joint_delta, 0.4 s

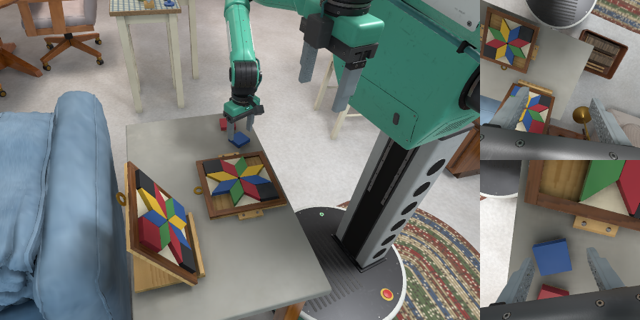R joints 61 76 -102 139 -127 71 -33, 320 -316 65, 1 -1 -100, 97 24 1, 69. L joints 117 33 -81 123 -59 95 -86, 390 78 464, 0 -1 -100, 0 100 -1, 79. Torso joints 657. Camera 712 411 724, -35 -63 -69, -90 44 5

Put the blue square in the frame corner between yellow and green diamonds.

R482534488492480466451500
